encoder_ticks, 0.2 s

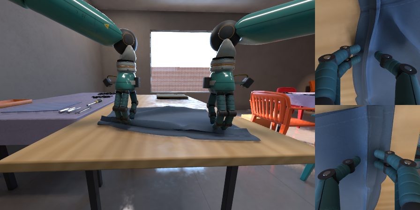R joints 108 71 -77 109 94 -84 -112, 497 -200 34, -1 -1 -100, -99 10 1, 26, tips 0 -22 145, 12 21 147, -12 20 146. L joints 131 47 -104 87 -71 70 43, 557 75 35, 0 0 -100, 95 -31 0, 26, tips 0 22 145, 12 -22 147, -12 -21 147. Torso joints 356. Base. Head -3 11. Camera 185 -5 152, 98 -5 -20, -5 -100 0
3276,2859,1177,3290,3112,1091,779,26,0,-22,145,12,21,147,-12,20,146,3535,2585,865,3035,1241,2846,2541,26,0,22,145,12,-22,147,-12,-21,147,356,0,0,2048,2015,2179

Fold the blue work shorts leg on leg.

3268,2857,1174,3293,3103,1099,782,26,0,-22,145,12,21,146,-12,21,146,3528,2582,862,3036,1234,2838,2543,27,0,22,146,12,-22,147,-12,-21,147,356,0,0,2048,2015,2179
